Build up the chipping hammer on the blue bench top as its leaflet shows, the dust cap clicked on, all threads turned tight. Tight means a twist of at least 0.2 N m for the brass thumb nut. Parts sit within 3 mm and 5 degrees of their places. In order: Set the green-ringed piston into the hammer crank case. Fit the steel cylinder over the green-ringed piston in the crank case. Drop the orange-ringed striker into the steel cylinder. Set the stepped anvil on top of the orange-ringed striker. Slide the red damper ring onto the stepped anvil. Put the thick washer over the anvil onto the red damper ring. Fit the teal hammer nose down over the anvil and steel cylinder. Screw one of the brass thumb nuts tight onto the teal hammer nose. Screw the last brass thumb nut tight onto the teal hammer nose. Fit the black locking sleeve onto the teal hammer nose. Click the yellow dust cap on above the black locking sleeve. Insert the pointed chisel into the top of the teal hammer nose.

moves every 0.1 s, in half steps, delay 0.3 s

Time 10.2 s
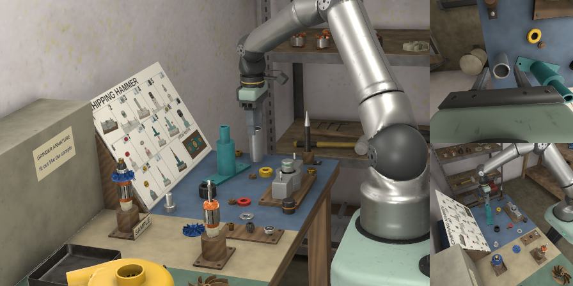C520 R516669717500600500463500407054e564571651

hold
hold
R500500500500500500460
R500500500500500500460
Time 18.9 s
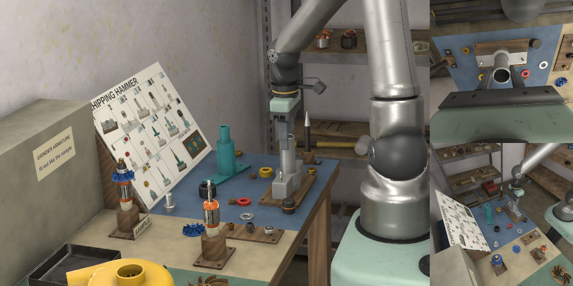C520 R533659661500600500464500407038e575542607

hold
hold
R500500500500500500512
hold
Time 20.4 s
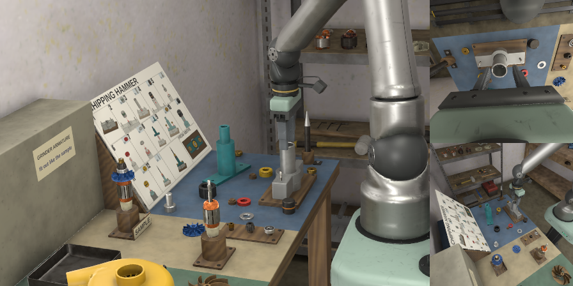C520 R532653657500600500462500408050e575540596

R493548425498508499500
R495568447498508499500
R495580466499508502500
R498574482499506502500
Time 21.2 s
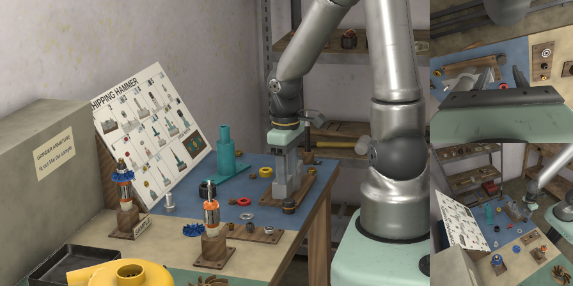C520 R530669632500600500451500413050e573540595

hold
R500500500
hold
R499502502500500500496
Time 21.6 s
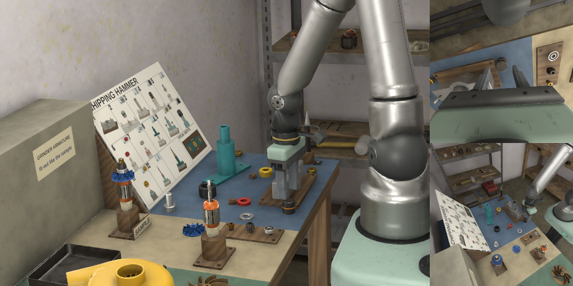C520 R530676632500600500450500414050e571542604

R500514500
R500528500
R500528500
R500518500
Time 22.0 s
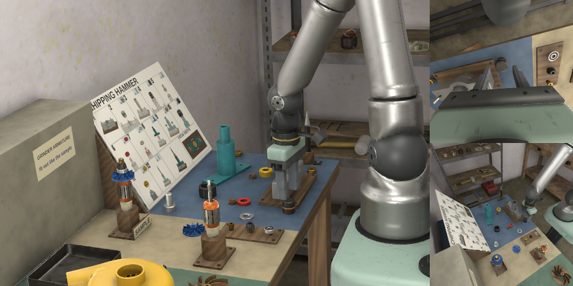C520 R530676632500600500450500414046e571542604

R501508498
hold
hold
R500500500
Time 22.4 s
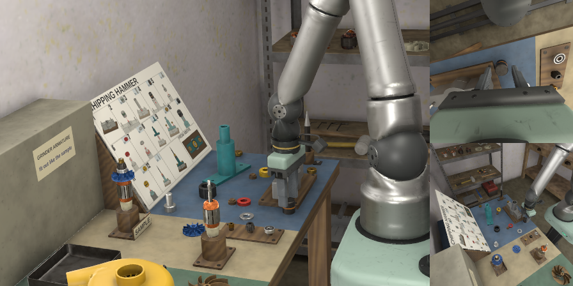C520 R530682632500600500450500414046e568544610

R500500500500500500460
R500500500500500500460
R500500500500500500471
hold
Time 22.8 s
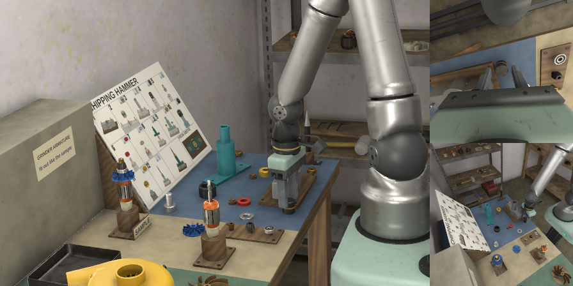C520 R530682632500600500450500414029e568544610

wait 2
R500476500
R501448503500498500500
R502426505500494500500
R500412513500492500500
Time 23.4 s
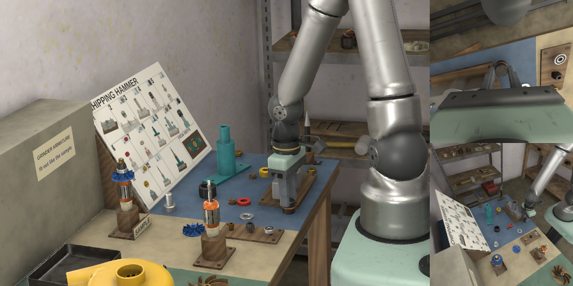C520 R530680632500600500450500414029e569543608

R500408523500492500500
R502412535498492499500
R505422553498492499500
R506432566500492500500
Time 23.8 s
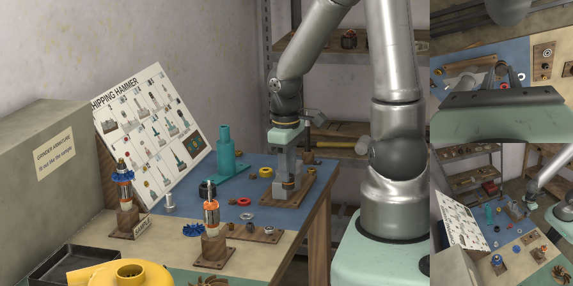C520 R530664634500600501453500412029e574540593

R508448577500492500500
R507462581500494500500
R505484574502494501500
R505506557
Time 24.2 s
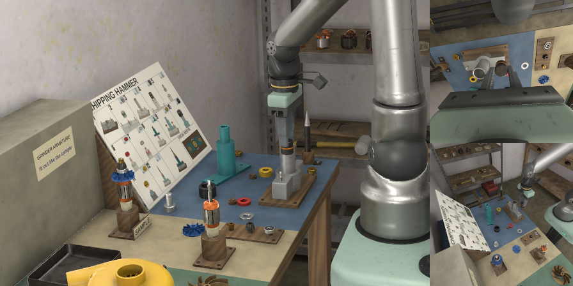C520 R532647648500600500460500408029e575539586

R503518533500496500500
R502522511
R499512502
hold
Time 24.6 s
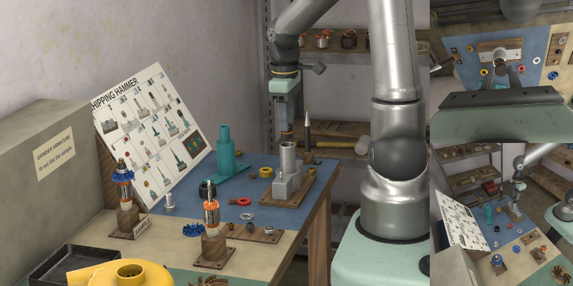C520 R533646661500600499463499407029e576540597

R500500500
hold
hold
hold
R500506500
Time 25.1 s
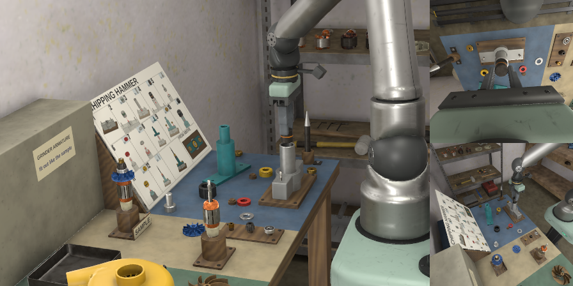C520 R533648661500600500464500407029e576541599

R500516500
R500522500
R500524500
R500524500
R500524500
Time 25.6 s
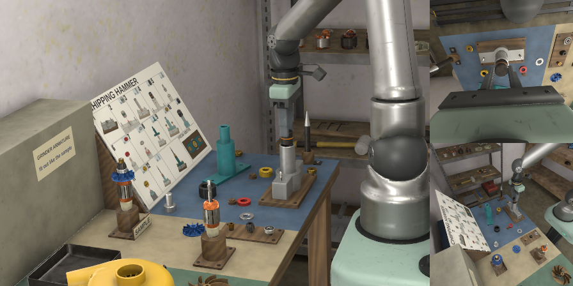C520 R533651661500600500464499407029e576541601

R500514500
hold
hold
R500500500500500500513
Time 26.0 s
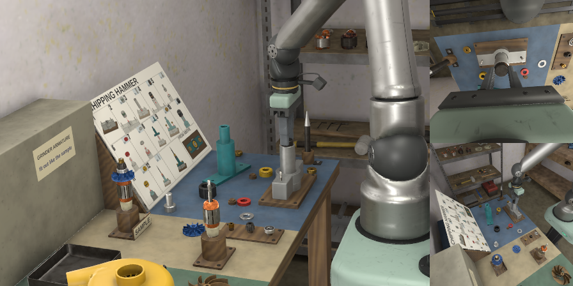C520 R533656661500600499463499407029e575542604

hold
hold
hold
hold
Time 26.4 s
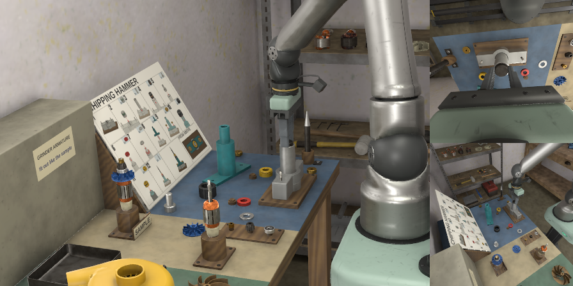C520 R533656661500600500463499407042e575542604

hold
R489482496
R471468492
R441480485
R418502481e484510533
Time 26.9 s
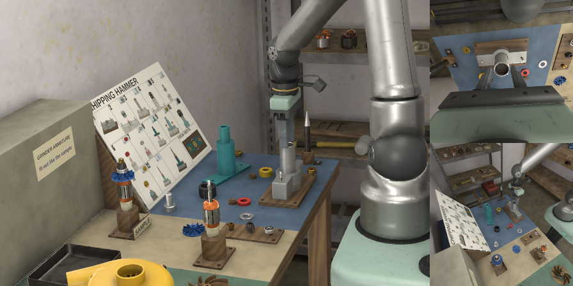C520 R533656661500600499463499407042e575542604

R407518480e478516549
R408526478
R408530478
R407530480502500501500
